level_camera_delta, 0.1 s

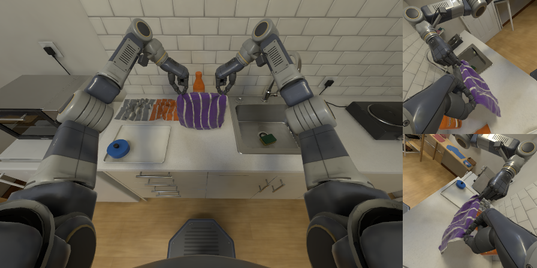R 95 351 513, -1 100 0, -100 -1 0, 0, tips 16 40 123, 17 55 124, 7 45 63, -10 43 56, -22 42 51. L -90 351 514, 1 100 0, -100 1 1, 0, tips 16 -40 122, 17 -55 124, 7 -45 63, -10 -43 56, -22 -41 51. Base. Head 0 52. Camera 1540, 0 79 62, 100 0 0

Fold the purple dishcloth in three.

R501496501500500500500t502522489i504478489m500500500r500500500l500500500 L499497501500500500500t502478490i503522489m500500500r500500500l500500500 B500500500
